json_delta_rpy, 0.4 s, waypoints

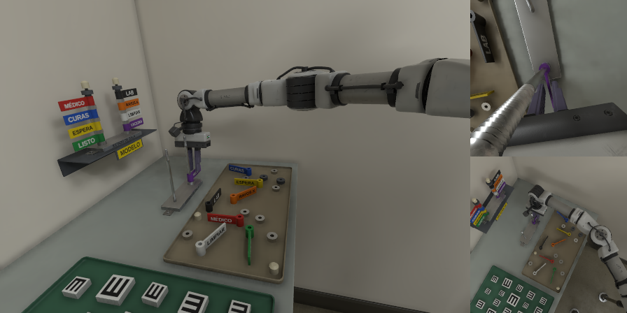R 908 140 55, -10 13 -99, 81 59 -1, 15. Camera 256 467 381, 73 -57 -38, -63 -78 -5

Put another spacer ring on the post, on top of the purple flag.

{"arm": {"position": {"x": -20.5, "y": -59.2, "z": 40.8}, "grip": 0.34}}
